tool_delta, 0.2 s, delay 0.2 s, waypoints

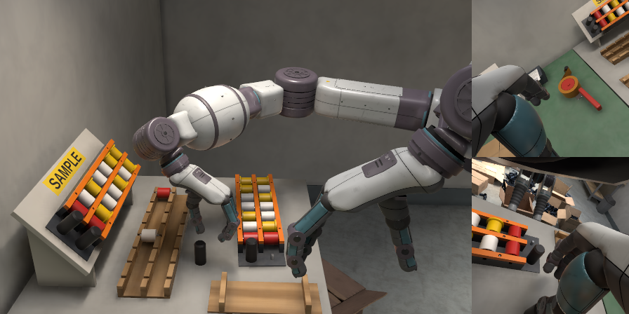R -53 632 958, 2 100 1, 93 -2 -36, 40, tips 21 28 153, 34 88 155, 9 88 154. L 156 392 525, 0 100 0, 100 0 -4, 119, tips 22 14 152, 30 -130 154, 6 -130 154. Base. Camera 726, 0 42 91, 100 0 0

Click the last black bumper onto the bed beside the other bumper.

R488471499502499515499t500500500i500500500m500500500 L500500500500500500500 B500500500
